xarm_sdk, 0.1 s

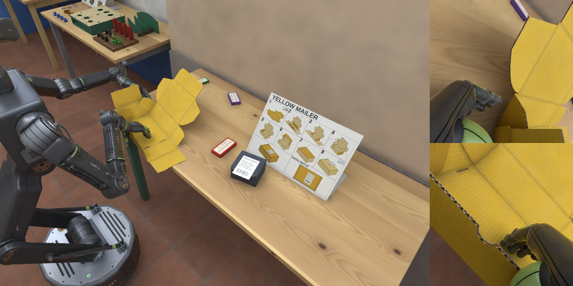R 408 -48 818, -1 -2 -100, 99 11 -2, 90, tips 15 -6 124, 21 100 125, 4 99 125, -13 100 122, -28 99 105. L 574 168 878, -34 -93 -15, -85 24 47, 96, tips 16 9 123, 21 -102 126, 4 -107 125, -13 -107 122, -28 -102 104. Base. Camera -9 -1101 1808, 48 54 -69, 75 -66 0
right.set_servo_cartesian([408.3, -47.6, 818.2, -179.1, 0.9, 96.1])
right.set_gripper_position(801)
right.move_thumb(15.2, -5.9, 124.4)
right.move_index(21.3, 100.3, 125.2)
right.move_middle(3.8, 99.0, 125.3)
right.move_ring(-12.7, 100.3, 122.0)
right.move_little(-27.9, 99.5, 104.9)
left.set_servo_cartesian([574.2, 168.0, 877.6, 107.4, -60.5, -35.6])
left.set_gripper_position(850)
left.move_thumb(15.8, 8.8, 122.9)
left.move_index(20.6, -101.6, 125.5)
left.move_middle(3.8, -106.5, 125.4)
left.move_ring(-12.8, -107.1, 121.9)
left.move_little(-27.9, -101.7, 103.7)
base.move(0.0, 0.0, 0.0)

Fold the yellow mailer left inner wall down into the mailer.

right.set_servo_cartesian([406.8, -48.1, 814.8, -178.2, 0.9, 96.1])
right.set_gripper_position(779)
right.move_thumb(15.3, -6.3, 124.3)
right.move_index(21.2, 100.2, 125.2)
right.move_middle(3.8, 95.4, 126.3)
right.move_ring(-12.6, 99.7, 121.8)
right.move_little(-28.1, 100.5, 104.7)
left.set_servo_cartesian([573.3, 166.6, 878.2, 107.6, -60.4, -35.6])
left.move_thumb(16.7, 7.5, 123.8)
left.move_index(20.8, -104.9, 124.1)
left.move_middle(3.8, -106.7, 125.4)
left.move_ring(-12.7, -107.2, 121.9)
left.move_little(-28.3, -103.4, 102.4)
base.move(0.1, 0.0, 0.0)
